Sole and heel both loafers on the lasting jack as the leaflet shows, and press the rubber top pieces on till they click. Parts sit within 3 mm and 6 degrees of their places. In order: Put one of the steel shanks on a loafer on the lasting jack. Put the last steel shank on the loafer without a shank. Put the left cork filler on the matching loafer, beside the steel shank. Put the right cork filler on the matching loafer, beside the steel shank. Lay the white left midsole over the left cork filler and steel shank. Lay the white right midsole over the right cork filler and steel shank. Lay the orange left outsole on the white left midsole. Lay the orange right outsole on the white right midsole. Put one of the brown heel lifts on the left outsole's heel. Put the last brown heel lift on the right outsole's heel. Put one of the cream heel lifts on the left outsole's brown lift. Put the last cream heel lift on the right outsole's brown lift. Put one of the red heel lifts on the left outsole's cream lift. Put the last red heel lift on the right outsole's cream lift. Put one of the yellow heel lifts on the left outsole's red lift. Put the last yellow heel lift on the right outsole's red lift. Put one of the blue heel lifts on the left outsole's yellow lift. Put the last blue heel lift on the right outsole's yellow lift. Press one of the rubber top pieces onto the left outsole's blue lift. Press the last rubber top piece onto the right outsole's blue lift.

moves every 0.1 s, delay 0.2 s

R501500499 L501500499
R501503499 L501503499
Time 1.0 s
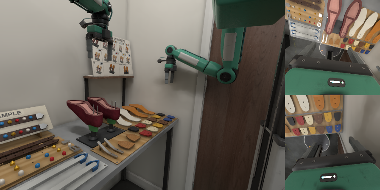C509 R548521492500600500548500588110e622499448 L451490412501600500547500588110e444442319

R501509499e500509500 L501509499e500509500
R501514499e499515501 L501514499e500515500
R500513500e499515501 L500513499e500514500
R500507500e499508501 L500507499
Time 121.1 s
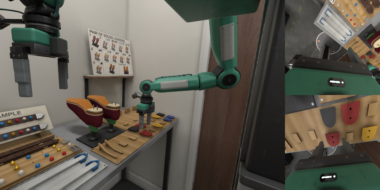C509 R506575426499600499555501583062e596502410 L442516331501600500507500600110e406456245

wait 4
R500513500
R500524500
R501524500
R501518500
R501510499
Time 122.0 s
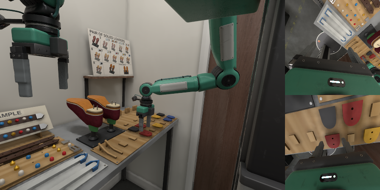C509 R506582426499600499555501583062e594503409 L442516331501600500507500600110e406456245

hold
hold
R501500500500500500480
hold
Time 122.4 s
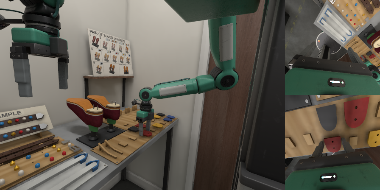C509 R506585426499600499555501583062e593504409 L442515331501600500507500600110e406456245

hold
hold
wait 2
R500486499
R498471498
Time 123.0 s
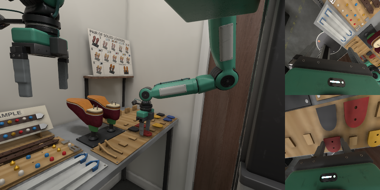C509 R506585426499600499555501583053e593504409 L442516331501600500507500600110e406456245

R492461496
R485456494
R482454493
R481456493
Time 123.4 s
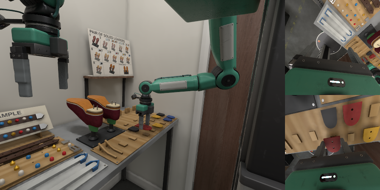C509 R504574425499600499555501583053e594503410 L442515331501600500507500600110e406456245

R480455492
R480456492
R476459491
R470464489
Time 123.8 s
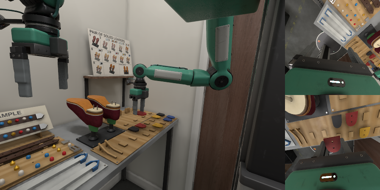C509 R494551422499600499555501583053e585505413 L442516331501600500507500600110e406456245

R462474486
R457486484
R455497483
R454503483
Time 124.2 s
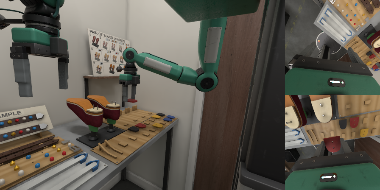C509 R479537417499600499555501583053e566508413 L442516331501600500507500600110e406456245

R454505483
R455505484
R459504485
R466503488
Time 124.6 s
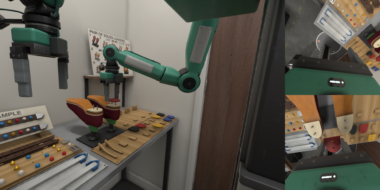C509 R458538411500600499555501583053e545508409 L442515331501600500508500600110e406456245

R477503491
R487502495
R495501498
hold
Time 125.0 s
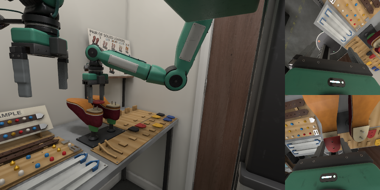C509 R445539406500600499555501583053e535507407 L442516331501600500507500600110e406456245

hold
R501500500
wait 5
R501505500
R501508500500501500500
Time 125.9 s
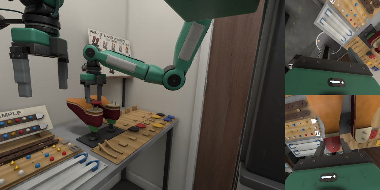C509 R444539406499600499555501583053e534506407 L442516331501600500507500600110e406456245

R501508500
R501507500
R501506500
R501505500
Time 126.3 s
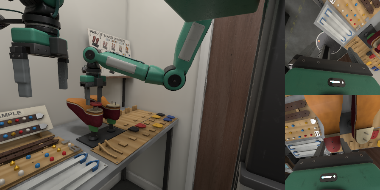C509 R443542406499600499556501583053e535507406 L442516331501600500507500600110e406456245

R501503500
hold
hold
R501508500
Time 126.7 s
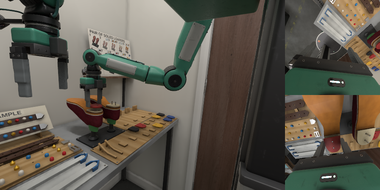C509 R443544406499600499556501583053e535507406 L442516331501600500507500600110e406456245

R501514500500500500510
R501510500
hold
hold
